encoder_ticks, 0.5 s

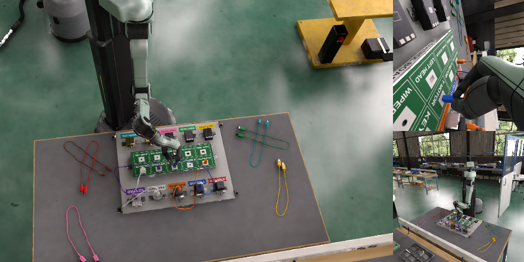R joints 43 8 117 45 -86 -95, 563 -241 879, 57 -35 -75, 61 79 10, 0, tips 19 47 147, 22 70 150, 8 52 87, -13 49 77. Torso joints 572. Base. Camera 1108 -893 2754, -27 40 -87, 74 67 8
2537,2138,3376,2558,1071,970,0,19,47,147,22,70,150,8,52,87,-13,49,77,572,0,0,2048

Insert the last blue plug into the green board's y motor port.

2537,2141,3373,2554,1070,969,17,19,31,148,20,81,150,7,52,90,-13,48,79,573,0,0,2048
